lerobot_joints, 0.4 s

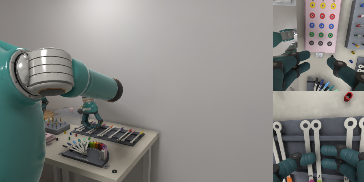R joints 74 25 -64 65 66 -94 -28, 520 -99 14, -4 -17 -98, 17 97 -18, 7, tips 0 -12 129, 12 12 131, -12 12 131. L joints 101 51 -88 125 -87 75 84, 331 79 143, 0 1 -100, 99 -16 0, 29, tips 0 24 146, 12 -22 147, -12 -22 147. Torso joints 483. Base. Camera -436 -586 474, 94 25 -23, 26 -96 1
{"right_j1.pos": 74.3, "right_j2.pos": 24.9, "right_j3.pos": -64.4, "right_j4.pos": 65.4, "right_j5.pos": 65.7, "right_j6.pos": -94.5, "right_j7.pos": -27.6, "right_grip.pos": 5, "right_thumb_x.pos": 0.0, "right_thumb_y.pos": -12.4, "right_thumb_z.pos": 129.4, "right_index_x.pos": 11.5, "right_index_y.pos": 11.6, "right_index_z.pos": 131.2, "right_middle_x.pos": -11.5, "right_middle_y.pos": 11.6, "right_middle_z.pos": 130.9, "left_j1.pos": 100.6, "left_j2.pos": 50.5, "left_j3.pos": -87.9, "left_j4.pos": 124.5, "left_j5.pos": -87.2, "left_j6.pos": 75.2, "left_j7.pos": 84.3, "left_grip.pos": 23, "left_thumb_x.pos": 0.0, "left_thumb_y.pos": 23.7, "left_thumb_z.pos": 145.7, "left_index_x.pos": 11.5, "left_index_y.pos": -22.5, "left_index_z.pos": 146.6, "left_middle_x.pos": -11.5, "left_middle_y.pos": -22.5, "left_middle_z.pos": 146.6, "t1.pos": 483.0, "forward.pos": 0.0, "left.pos": 0.0, "turn_left.pos": 0.0}

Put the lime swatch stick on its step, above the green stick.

{"right_j1.pos": 74.2, "right_j2.pos": 25.0, "right_j3.pos": -64.5, "right_j4.pos": 65.4, "right_j5.pos": 65.7, "right_j6.pos": -94.4, "right_j7.pos": -27.6, "right_grip.pos": 0, "right_thumb_x.pos": 0.0, "right_thumb_y.pos": -10.7, "right_thumb_z.pos": 128.8, "right_index_x.pos": 11.5, "right_index_y.pos": 7.7, "right_index_z.pos": 130.0, "right_middle_x.pos": -11.5, "right_middle_y.pos": 8.0, "right_middle_z.pos": 130.2, "left_j1.pos": 100.6, "left_j2.pos": 50.5, "left_j3.pos": -87.9, "left_j4.pos": 124.5, "left_j5.pos": -87.2, "left_j6.pos": 75.2, "left_j7.pos": 84.4, "left_grip.pos": 23, "left_thumb_x.pos": 0.0, "left_thumb_y.pos": 24.3, "left_thumb_z.pos": 145.1, "left_index_x.pos": 11.5, "left_index_y.pos": -22.4, "left_index_z.pos": 146.8, "left_middle_x.pos": -11.5, "left_middle_y.pos": -22.4, "left_middle_z.pos": 146.8, "t1.pos": 482.8, "forward.pos": 0.0, "left.pos": 0.0, "turn_left.pos": 0.0}
